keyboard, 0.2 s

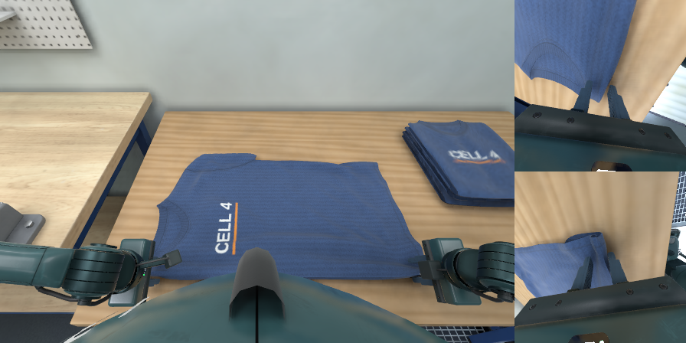R 359 544 191, 1 94 33, 0 33 -94, 29. L -228 541 187, 1 95 32, 0 32 -95, 29. Base. Head 0 48. Camera 1370, 0 74 67, 100 0 0

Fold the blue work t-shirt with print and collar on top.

R> r4 s6 k1 L> r4 s7 k1
